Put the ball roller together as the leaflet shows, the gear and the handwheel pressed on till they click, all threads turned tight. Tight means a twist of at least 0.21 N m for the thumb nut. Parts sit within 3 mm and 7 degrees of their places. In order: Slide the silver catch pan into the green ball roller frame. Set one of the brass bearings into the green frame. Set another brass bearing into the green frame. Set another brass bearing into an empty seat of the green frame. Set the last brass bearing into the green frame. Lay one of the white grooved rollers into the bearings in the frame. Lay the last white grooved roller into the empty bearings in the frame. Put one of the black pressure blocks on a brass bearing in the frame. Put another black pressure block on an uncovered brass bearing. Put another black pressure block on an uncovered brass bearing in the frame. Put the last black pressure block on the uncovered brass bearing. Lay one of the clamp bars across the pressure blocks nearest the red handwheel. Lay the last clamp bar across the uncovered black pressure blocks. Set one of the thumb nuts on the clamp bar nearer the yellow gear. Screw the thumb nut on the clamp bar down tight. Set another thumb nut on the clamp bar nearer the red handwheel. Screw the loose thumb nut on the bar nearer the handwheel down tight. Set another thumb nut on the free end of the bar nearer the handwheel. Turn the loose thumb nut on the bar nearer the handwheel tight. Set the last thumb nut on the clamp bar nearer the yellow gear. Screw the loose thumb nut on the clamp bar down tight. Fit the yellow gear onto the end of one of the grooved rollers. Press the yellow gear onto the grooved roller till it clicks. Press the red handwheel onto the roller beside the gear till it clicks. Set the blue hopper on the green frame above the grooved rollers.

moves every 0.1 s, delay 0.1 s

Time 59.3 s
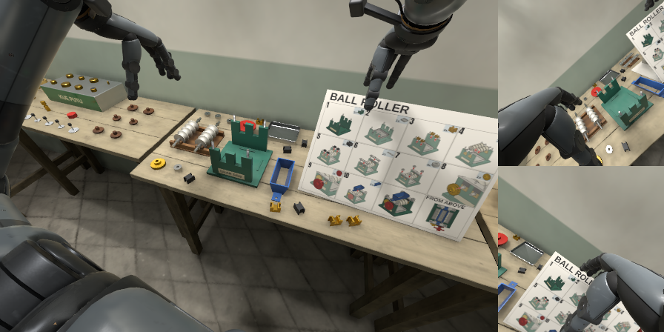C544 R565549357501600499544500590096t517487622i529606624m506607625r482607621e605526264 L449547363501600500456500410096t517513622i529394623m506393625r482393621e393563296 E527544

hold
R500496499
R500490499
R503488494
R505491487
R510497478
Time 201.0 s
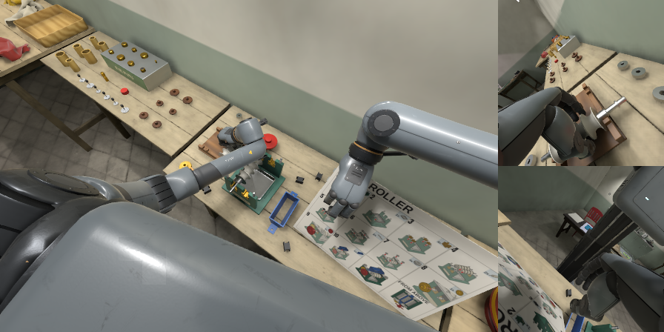C559 R558626296500600500452500412027t517525623i525568625m506569624r487540567e622556255 L483679376500600500581500441044t517487623i526427625m506427625r487460567e445613293 E522560

Li500501500m500505500
Lm500505500
Lt500498500i500501500m500501500
Lt500490499i500506499m500504498r500500499
Lt501479497i499511498m500509497r500500497
Lt502470493i499516496m500514495
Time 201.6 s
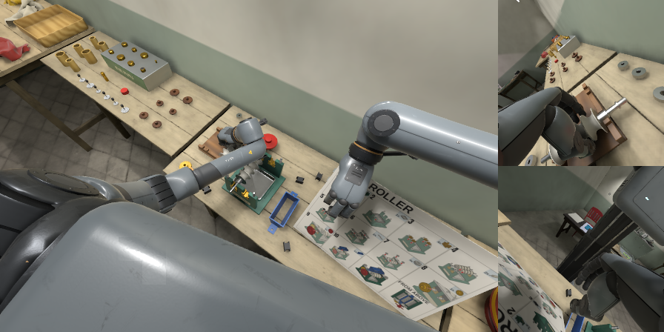C559 R558626296500600500452500412027t517525623i525568625m506569624r487540567e622556255 L483679376500600500581500441036t517483623i526430625m506431624r487460566e445613293 E522560

Lt503475494r500500497
Lt503473493i499515496m500513495r500500497
Lt503480496i499511497m500510496r500500497
Lt503483496i499510497m500508496r500500497
Lm500508497r500500497
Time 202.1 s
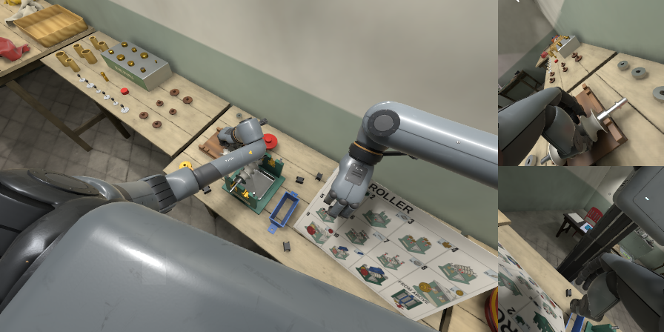C559 R558626296500600500452500412027t517525623i525568625m506569624r487540567e622556255 L483679376500600500581500441031t516480623i525432624m506432624r487460561e445613293 E522560

Lt503481496m500509497
L500498500t503476494i499513496m500511496r500499497
L500490500500502500500t503473492i499514495m500513495
L500482500500505500500t503479495i499511497m500509496
L500479499499510499500t502482496i499509498m500507497r500499499
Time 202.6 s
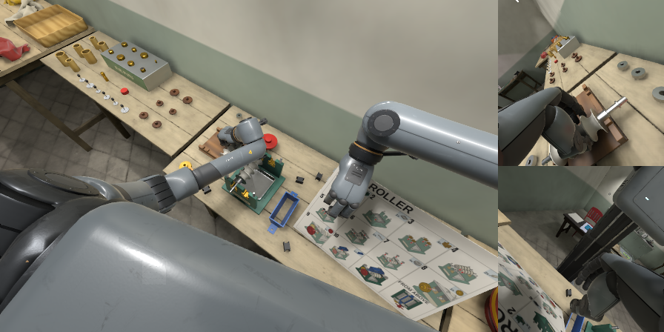C560 R558626296500600500452500412027t517525623i525568625m506569624r487540567e622556255 L483676376500600500579500439031t517480623i525432624m506433624r487459557e443613292 E522560

L500479499499515499500t503481496i499510498m500508497
L500481499499518499500t503477494i499512496m500510496r500499499
L500481500499519499500t503474493i499514496m500511496
L500482499498518499500t503473492i499515495m500512495e477493501
L501482499498518499500t503469491i498519495m500516495e478492502
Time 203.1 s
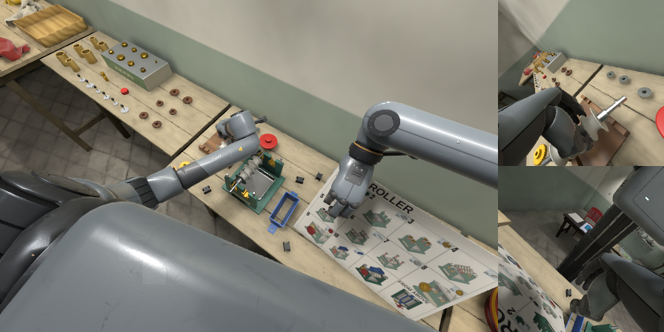C559 R558626296500600500452500412027t517525623i525568625m506569624r487540567e622556255 L483666376502600498557498418031t517480623i525432624m506433624r486457556e432611291 E522560

L501482498498518500500e479492501
L501481498499518500500
L501482497499518499500
L502482497498518499500
L502482496498518500500
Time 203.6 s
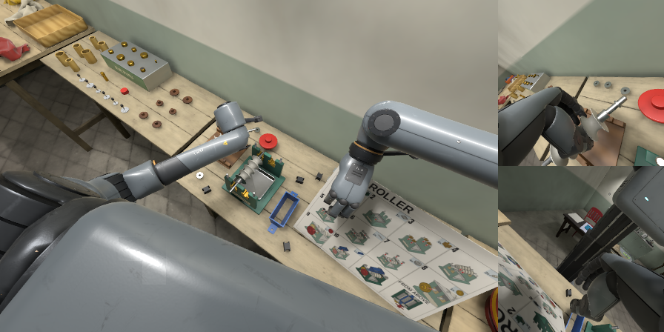C559 R558625296500600500452500412027t517525623i525568625m506569624r487540567e622555255 L484655374502600495522494403031t517481623i525433625m506434625r486457556e421606291 E522560

L503482496498518500500
L503483495498518500500
L503483494498518500500
L504483493498518500500e485485505
L505483493498518500500
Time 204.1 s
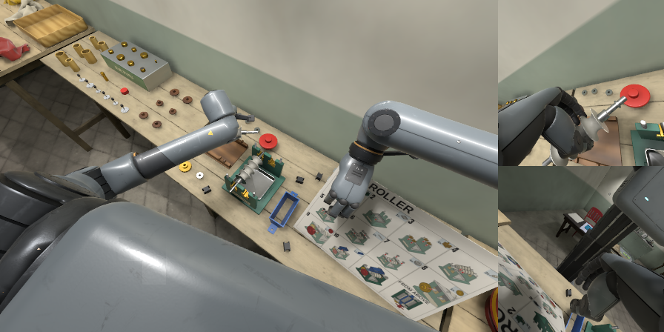C559 R558625296500600500452500412027t517525623i525568625m506569624r487540567e622555255 L485646371499600492488492401031t517481623i525433625m506434625r486457556e413600293 E522560

L505485492498518501500
L505486490498518501500
L507487489498518500500
L508488488498519500500
L508490487499519501500
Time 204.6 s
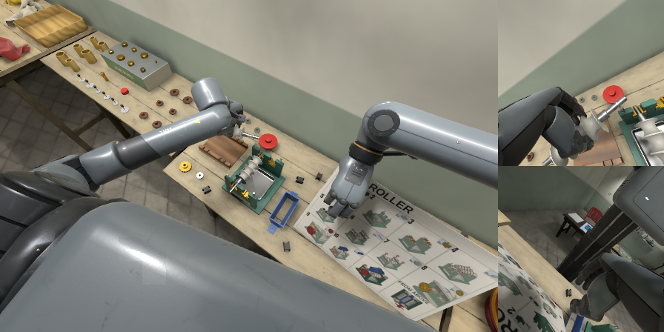C559 R558626296500600500452500412027t517525623i525568625m506569624r487540567e622556255 L489639366495599489454488412031t517481623i525433625m506434625r486457556e408593295 E522560

L508492486499518501500
L508494485498517501500
L509494485498518501500t504467490m500511495
L509496485498518501500
L509497485499518502500
